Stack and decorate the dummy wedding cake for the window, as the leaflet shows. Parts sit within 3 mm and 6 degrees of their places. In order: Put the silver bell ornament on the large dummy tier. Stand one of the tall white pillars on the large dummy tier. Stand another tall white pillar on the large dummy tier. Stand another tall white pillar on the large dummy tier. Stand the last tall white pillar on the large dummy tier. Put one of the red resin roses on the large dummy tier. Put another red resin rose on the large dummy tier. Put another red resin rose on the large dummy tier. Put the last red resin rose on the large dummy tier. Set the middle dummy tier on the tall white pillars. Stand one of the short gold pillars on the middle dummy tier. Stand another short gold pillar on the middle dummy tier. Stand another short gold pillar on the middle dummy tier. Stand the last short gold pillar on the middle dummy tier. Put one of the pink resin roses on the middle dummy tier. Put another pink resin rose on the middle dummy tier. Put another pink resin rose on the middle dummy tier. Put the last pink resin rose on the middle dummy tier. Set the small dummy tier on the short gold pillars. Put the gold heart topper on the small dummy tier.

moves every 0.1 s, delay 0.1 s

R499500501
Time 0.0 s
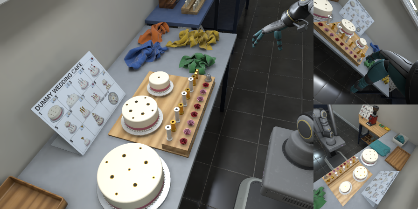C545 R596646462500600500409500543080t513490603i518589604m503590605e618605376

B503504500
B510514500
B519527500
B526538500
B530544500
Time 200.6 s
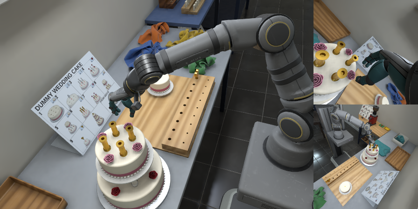C545 R458642382499600501407499537039t513513604i520565605m505565606e561584385

R491502520499505505500
R481505541499510509500
R473510566499515514500
R468516589500519519500
R469522608502520522500
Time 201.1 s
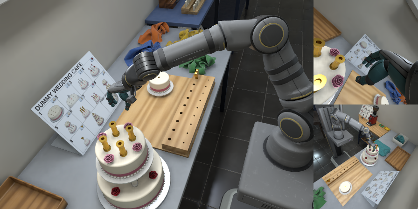C545 R451645400486599501415487550039t513513604i520565605m505565606e558587388

R476529621503519523500
R486538627505515521500e479530522
R500547624505509517500e479534521
R514557612505503511500e479536520
R527564596504497502500e480538518
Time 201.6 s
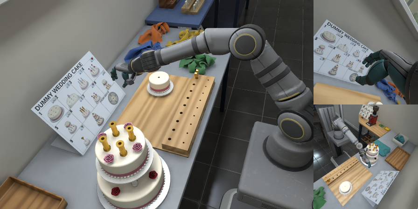C545 R447660448462592512432463564039t513513604i520565605m505565606e551599398

R539571579501493493500
R549573562498491484500
R556571549495492479500
R560563536494494476500e491530510
R558553527494496475500e494526508
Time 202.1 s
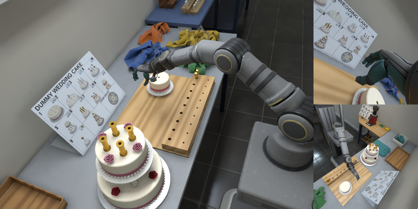C545 R464685472475596507422475558039t513513604i520565605m505565606e545611403

R551539520495498478500
R538526513496500483500
R523514508498501489500
hold
R504502501
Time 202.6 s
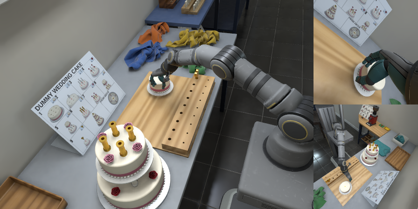C545 R482699478499600500418500557039t513513604i520565605m505565606e543620405

hold
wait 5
R500500499
hold
hold
hold
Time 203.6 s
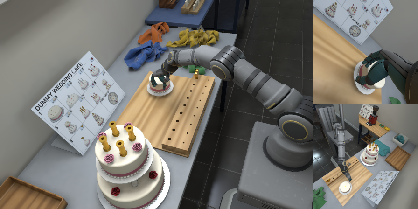C545 R482699477500600500418500557039t513513604i520565605m505565606e543619405

hold
R500499500t500498501i500504500m500501500
Rt500487501i500516498m500510499
Rt499473497i499528494m500522497
Rt500464488i498535488m499536490
Rt499470486i498530486m498533488
Rt499481487
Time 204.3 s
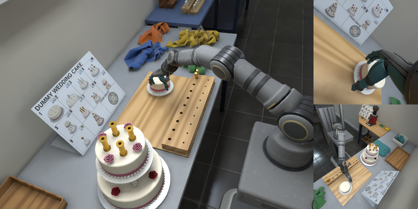C545 R482699477500600500418500557080t512482600i519597598m505593600e543619405

Rt501492493m499512493
Rt501496496
hold
B502495500
B508484500
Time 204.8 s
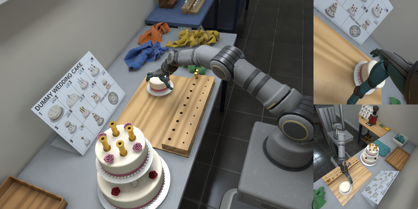C545 R482699477500600500418500557080t513469589i518610590m503610591e543619405

B515470500
B520460499
B520459499
B517466500
B510480500
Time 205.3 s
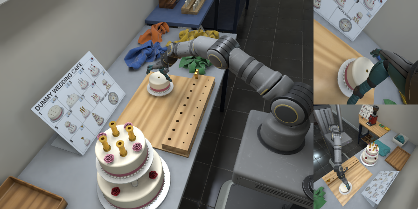C545 R482699495500600500418500557080t513469589i518610590m503611591e543619422

hold
hold
hold
hold
hold
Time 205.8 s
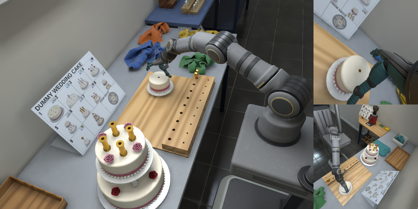C545 R482699500500600500418500557080t513469589i518610590m503611591e543619428

hold
hold
R500504499
R500509499
R500513499
R500514499
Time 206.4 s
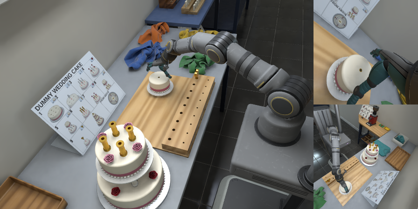C545 R482701500500600500418500557080t513469589i518610590m503611591e543620428

R500514500
R500512500
R500510500
R500507500
R500504500
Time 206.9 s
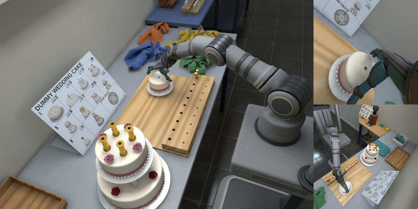C545 R482706500500600500418500557080t513469589i518610590m503611591e543623429

hold
hold
Rt500502502i500498502m500497502
Rt500504504i500495504m500495504
Rt500504504m500495504
Rt500504503i500495504m500495504
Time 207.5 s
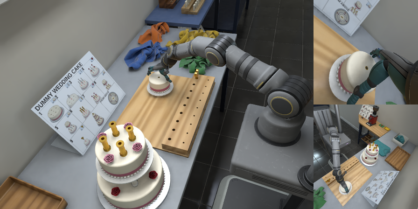C545 R481707500500600500418500557080t513470591i518608592m503608593e543624429

Ri500495504m500495504
Rt500502502m500495504
Rt500502502i499500500m500495504
Rt500503502i500501499m500494504
Rt500503502m500494503
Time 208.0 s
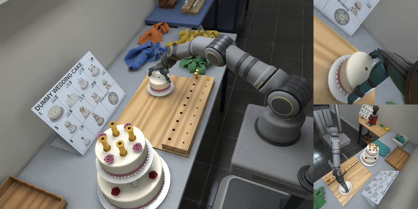C545 R481707500500600500418500557080t513475595i518602596m503601599e543624429

Rt500502501i500499501m500498500
Rt500507503i500493503m500496500
Rt500516507i499487506m500493501
Rt500522508i499484506m500489502
Ri500487505
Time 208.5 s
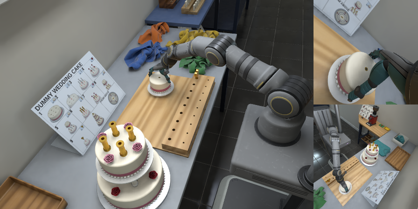C545 R482707500500600500418500557080t513478597i518599597m503598600e543624429

Rt501522507i500486505m500488503
hold
Ri499486505m501487503
Rt500521507
hold
R500492500
R500477500
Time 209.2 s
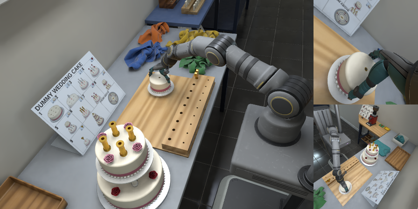C545 R482706500500600500418500557080t513480598i518598598m503597601e543623429

R499460497
R499446492
R497444480
R494448467
R492455454
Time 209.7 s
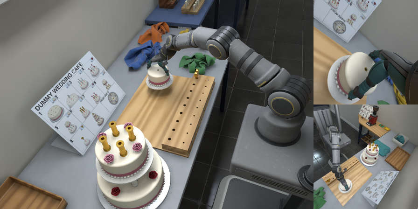C545 R480688495500600500418500557080t513480598i518598598m503597601e543610422

R491460448
R490463445
R490464444t499521507
R490465443
R490465443
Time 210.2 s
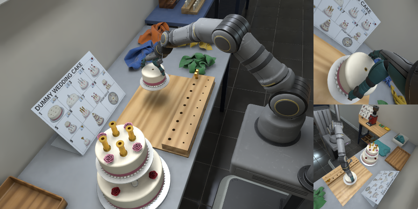C545 R476673474500600500418500557080t512479598i518597599m503596601e545594406

R490465444
R490464444e511480458
R490464444e513482459
R490464444e514485462
R490464444t501521506e516487465
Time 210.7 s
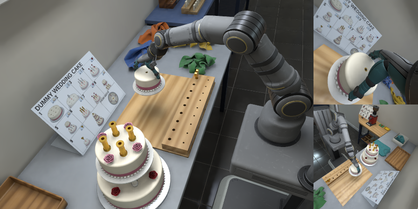C545 R471659451500600500418500557080t512479598i518597599m503596601e549586389

R490465445e516489468
R490465445
R490465445
R490464445
R490464444
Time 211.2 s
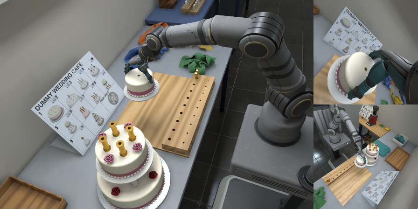C545 R466645429500600500418500557080t514480598i518598598m503597601e555582378

R490464444t498519506m501487503
R490464444
R490465444
R490465445
R490467444
